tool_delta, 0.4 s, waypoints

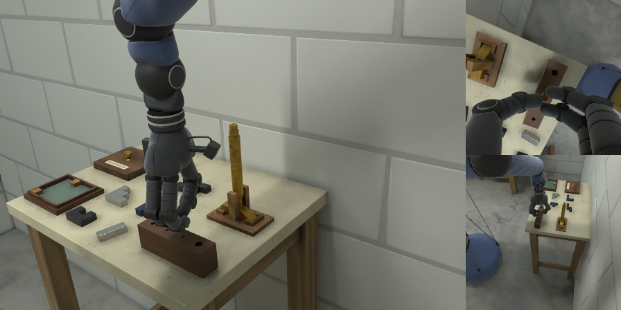R -122 427 705, 0 100 1, -35 1 -94, 0, tips 0 -13 158, 15 13 161, -15 5 158. Camera 509, -3 40 92, 100 7 0

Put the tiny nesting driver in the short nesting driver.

R512463431501501427500t500504498i500491495
